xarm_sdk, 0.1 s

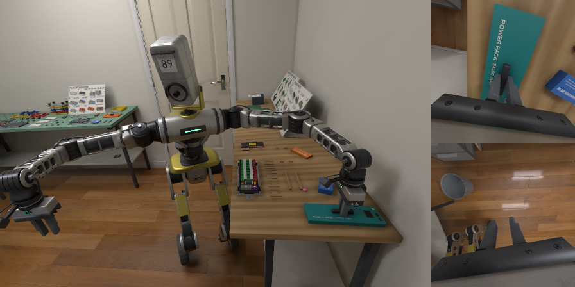R 361 -539 92, 0 0 -100, -17 -99 0, 27. L 548 433 31, 0 -1 -100, -92 39 0, 13. Base. Camera 968 -86 612, -87 18 -46, 25 96 -9
right.set_servo_cartesian([360.9, -539.1, 91.6, 179.9, 0.3, -9.8])
right.set_gripper_position(207)
left.set_servo_cartesian([547.8, 432.7, 31.4, -179.8, -0.3, -112.8])
left.set_gripper_position(101)
base.move(0.0, 0.0, 0.0)

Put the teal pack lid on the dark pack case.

right.set_servo_cartesian([361.0, -539.1, 91.6, 179.9, 0.3, -9.8])
left.set_servo_cartesian([547.8, 432.7, 42.3, -179.9, -0.3, -112.8])
left.set_gripper_position(0)
